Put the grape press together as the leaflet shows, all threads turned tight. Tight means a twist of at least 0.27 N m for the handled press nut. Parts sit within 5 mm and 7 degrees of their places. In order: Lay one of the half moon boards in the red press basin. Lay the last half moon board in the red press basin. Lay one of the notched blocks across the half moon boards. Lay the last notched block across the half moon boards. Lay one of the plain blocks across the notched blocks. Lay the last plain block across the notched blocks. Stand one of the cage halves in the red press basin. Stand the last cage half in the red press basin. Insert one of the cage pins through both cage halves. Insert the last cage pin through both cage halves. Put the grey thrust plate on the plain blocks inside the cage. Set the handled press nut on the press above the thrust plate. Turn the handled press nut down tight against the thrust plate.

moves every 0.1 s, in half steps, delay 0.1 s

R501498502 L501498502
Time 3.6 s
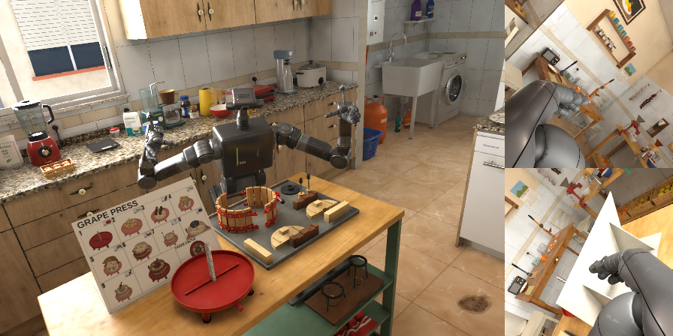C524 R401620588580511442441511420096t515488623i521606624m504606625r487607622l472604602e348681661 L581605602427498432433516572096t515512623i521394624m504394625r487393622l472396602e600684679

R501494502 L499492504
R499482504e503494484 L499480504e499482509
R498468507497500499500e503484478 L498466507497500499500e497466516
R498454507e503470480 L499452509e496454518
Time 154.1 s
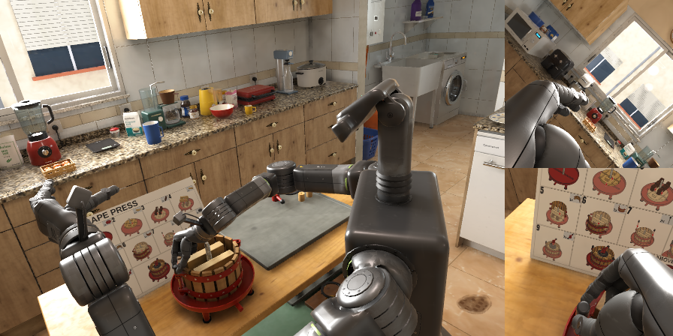C524 R433659453463587467440504580007t515530624i516559626m506545563r490543556l478542551e515623510 L416565398501498600599516500096t515512623i521394624m504394625r487393622l472396602e471641329

Rt500498500i499503500
Rt500495500i499508500m500498503r500499504l501498502
Rt500496500m500498505l501498503
Rt500498500i500506500m500499507r500498507l501498506
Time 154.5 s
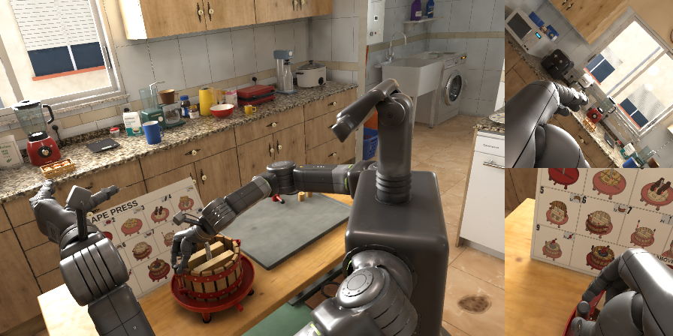C524 R433659453463587467440504580012t515526624i515564626m506544564r490542558l478541552e515623510 L416565398501498600599516500096t515512623i521394624m504394625r487393622l472396602e471641329

hold
Rm500500503r500500503l500499503
Rm500500502r500500502l500500502
R505490502m500500502r500500502l500500502
R505472502m500500502
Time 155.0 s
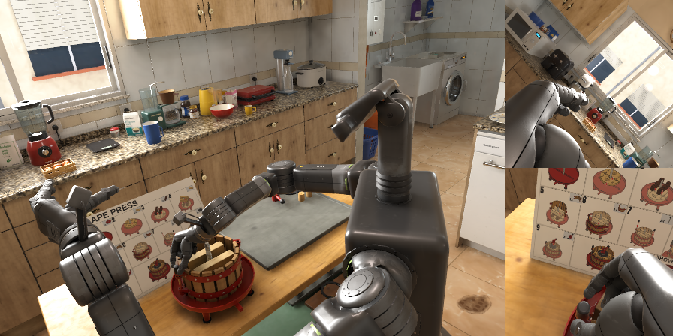C524 R433659453463587467440504580015t515525624i515569626m506543571r490541563l479539558e515623510 L416565398501498600599516500096t515512623i521394624m504394625r487393622l472396602e471641329

R511458513500502500500m500500502
R526454531500506500500m500500502r500499501e513474525
R543456555499512503500m500501502e531476544
R561456574499516503500e546482558
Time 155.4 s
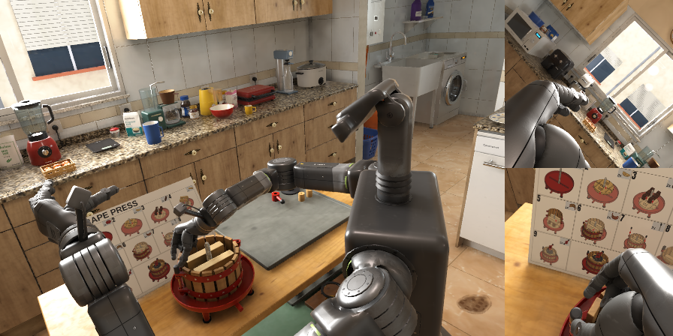C524 R435652455462587468441504581015t515525624i515569626m507543573r490541565l478539559e516620512 L416566398501498600599516500096t515512623i521394624m504394625r487393622l472396602e471641329

R568458584499518503500e556486561
R572468587499518503500e562490559
R570478588499518503500e571494562
R571496589499518503500e575502556
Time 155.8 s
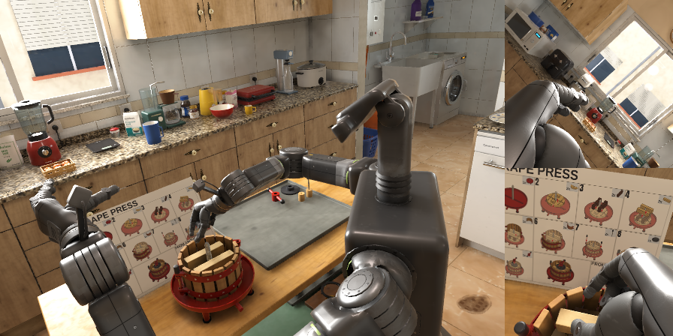C524 R445645469457586472450504587016t515525624i515569626m507544574r490540566l478539559e527617525 L416565398501498600599516500096t515512623i521394624m504394625r487393622l472396602e471641329

R573508591499520503500e584508555
R575512590499520503500e591508552
R573512591499520504500e595506545
R573512591499520504500e599504539
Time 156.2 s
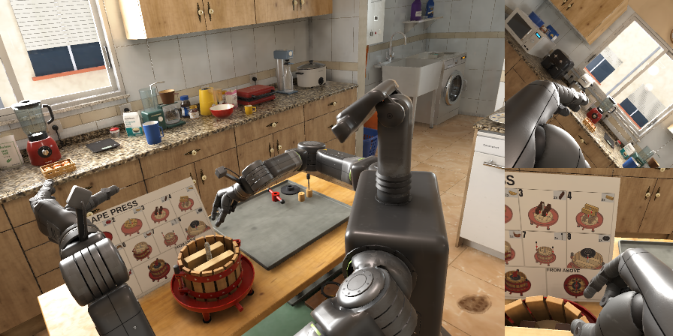C524 R461645490451584478464504593016t515525624i515569626m507544574r490540566l478539559e544618536 L416565398501498600599516500096t515512623i521394624m504394625r487393622l472396602e471641329

R572512589501520502500e599500532
R572512587501520502500e604498528
R572510589499520504500e609494520
R573512591499520504500e610494511
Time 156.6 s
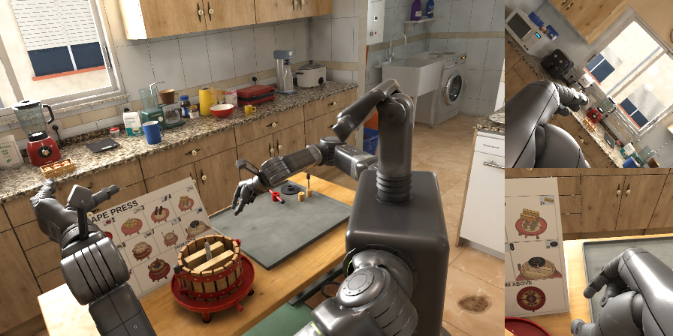C524 R475647509446583485477503597016t515525624i515569626m507544574r490540566l478539559e565618544 L416565398501498600599516500096t515512623i521394624m504394625r487393622l472396602e471641329

R572510589501520502500e608488506
R572510589501520502500
R572510589501520504500
R572512589501520504500
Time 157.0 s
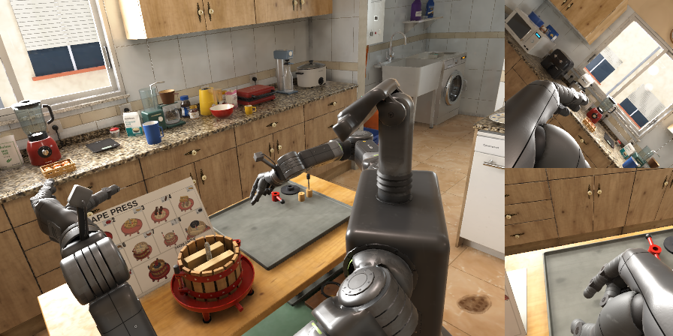C524 R488650526443582491489503599016t515525624i515569626m507544574r490540566l478539559e588616545 L416565398501498600599516500096t515512623i521394624m504394625r487393622l472396602e471641329

R570512588501520504500
R571512589499520504500
R570510588501520504500
R572510587501520504500
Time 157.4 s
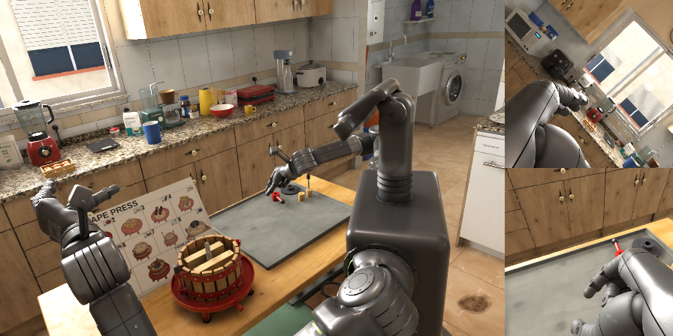C524 R504653547440580501505502600016t515525624i515569626m507544574r490540566l478539559e607611541 L417565398501498600599516500096t515512623i521394624m504394625r487393622l472396602e471641329

R572510587501520502500e562484471
R570512588501520502500e554486472
R568510588501520504500
R570512588501520504500
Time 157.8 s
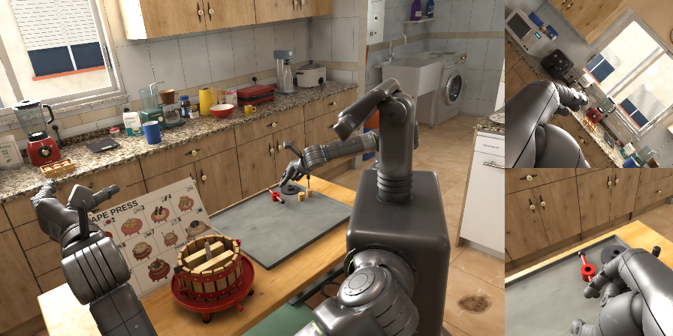C524 R518655565439578510519502598016t515525624i515569626m507544574r490540566l478539559e621607536 L417565398501498600599516500096t515512623i521394624m504394625r487393622l472396602e471641329

R570510588503520503500
R569510586503520503500
R567510586503520503500
R568512588501520504500
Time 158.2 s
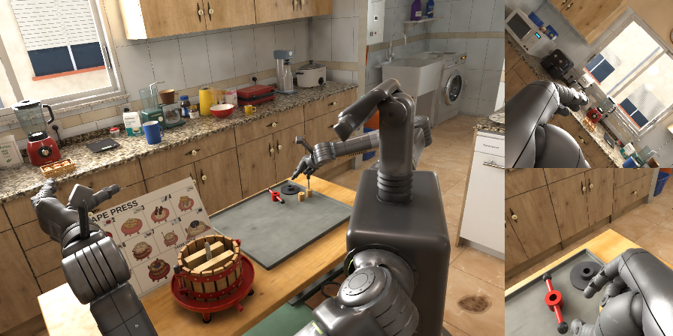C524 R532658584439577519532502595016t515525624i515569626m507544574r490540566l478539559e628603531 L417565398501498600599516500096t515512623i521394624m504394625r487393622l472396602e471641329

R563514579501518502500
R553518566501516502500
R538518548503512501500
R525514534503508501500
